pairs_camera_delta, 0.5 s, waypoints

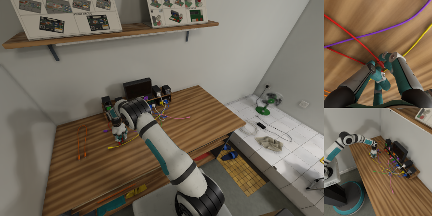R -315 230 989, 2 77 64, 31 61 -73, 35, tips 0 28 99, 15 -5 147, 14 20 146, -14 20 147, -15 -5 147. Base. Camera 865, 0 -73 -68

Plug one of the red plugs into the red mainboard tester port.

position x=+0 y=+4 z=+4 rotation rx=+0.0 ry=+0.0 rz=+0.1 thumb thumb_x=+0 thumb_y=+0 thumb_z=+0 index index_x=+0 index_y=+0 index_z=+0 middle middle_x=+0 middle_y=+0 middle_z=+0 ring ring_x=+0 ring_y=+0 ring_z=+0 little little_x=+0 little_y=+0 little_z=+0 | base forward=+0 left=+0 turn_left=+0.0
